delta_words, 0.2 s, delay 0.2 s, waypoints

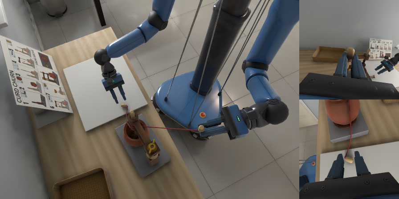R -162 963 471, 29 77 -57, -90 0 -45, 31. L 156 652 209, -97 16 -20, -20 0 98, 16. Base. Camera 1054, -1 90 44, 100 2 0

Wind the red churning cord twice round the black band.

R right 0 L right 9 up 12 near 5 tipaway 0 close 16 B500500500
